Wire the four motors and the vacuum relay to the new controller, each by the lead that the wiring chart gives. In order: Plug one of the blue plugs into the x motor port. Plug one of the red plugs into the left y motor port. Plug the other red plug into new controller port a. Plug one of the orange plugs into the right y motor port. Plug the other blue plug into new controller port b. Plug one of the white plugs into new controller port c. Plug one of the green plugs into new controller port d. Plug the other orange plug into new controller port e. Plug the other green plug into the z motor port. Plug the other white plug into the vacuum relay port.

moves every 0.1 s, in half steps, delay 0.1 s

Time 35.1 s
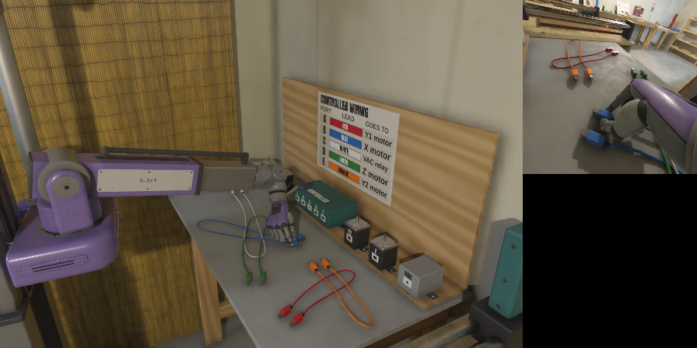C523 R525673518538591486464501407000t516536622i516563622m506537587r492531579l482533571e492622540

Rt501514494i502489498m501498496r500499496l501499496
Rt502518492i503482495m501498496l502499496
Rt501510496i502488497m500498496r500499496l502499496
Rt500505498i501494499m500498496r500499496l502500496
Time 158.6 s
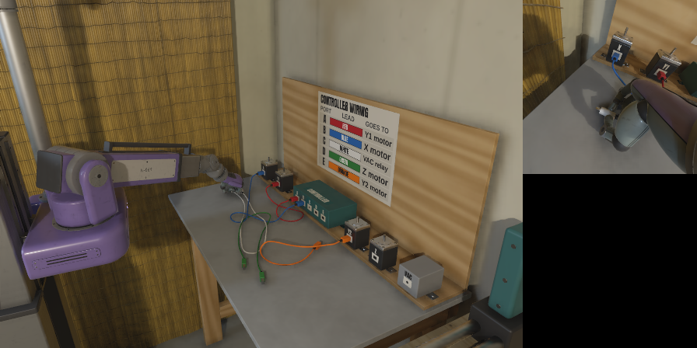C523 R469678623487594531593501537000t518536604i520557604m507533579r492529571l483531563e438624573

R499466498t500504497i500494497m500499496r500499496l501500496
R499460498t500502498i500496498m500499496r500499496
R499464498m500500498r500500497l500501500
R499474498m500501499r500501498l500500501
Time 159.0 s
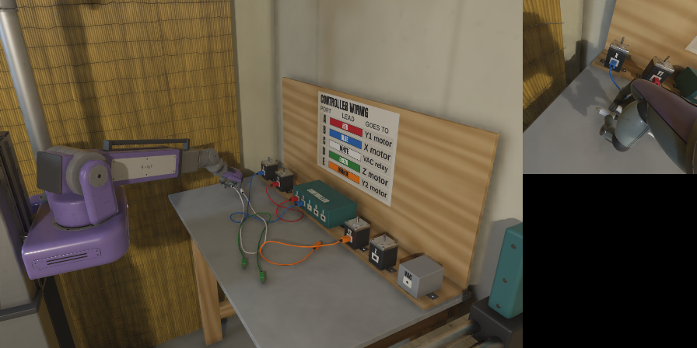C523 R469670623487594531593501537000t518536604i519558604m507532573r492528567l483531558e438617573

R499484498l500500502
R499492498
hold
hold
hold
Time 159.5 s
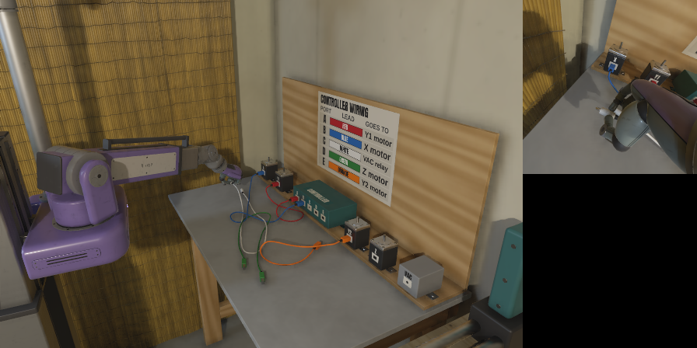C523 R469668624487594531593501537000t518536604i519558604m507533573r492529567l483531559e438616573

B501495500
B502485500
B503472500
B505460500
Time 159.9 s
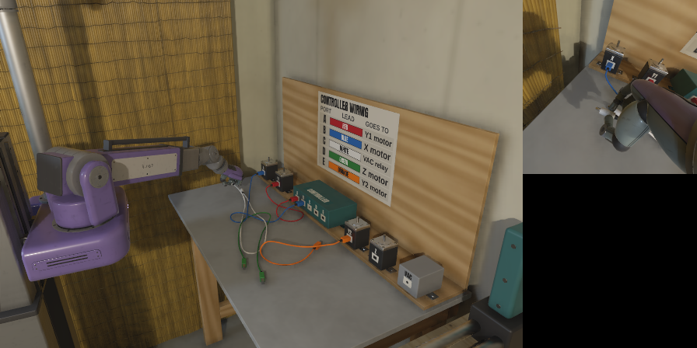C523 R470668620487594531593501537000t518536604i519558604m507533573r492529567l483531559e439616570

B506450500
B506444500
B507441500
B507440500
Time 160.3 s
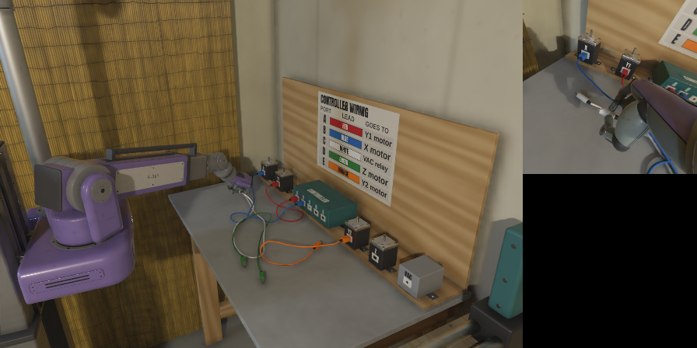C523 R480668599486594532593501537000t518536604i519558604m507533573r492529567l483531559e448616551

B507443500
B506450500
R498500501 B505458500
B503471500
